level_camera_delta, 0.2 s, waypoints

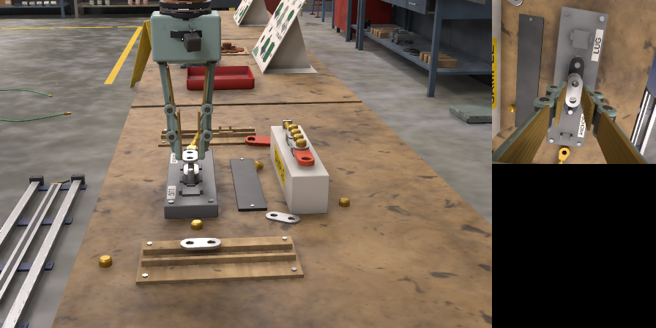R -105 362 1111, 0 100 0, -100 0 -9, 29. Camera 1303, 0 34 94, 100 0 0

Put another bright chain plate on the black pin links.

R500503499499500498488
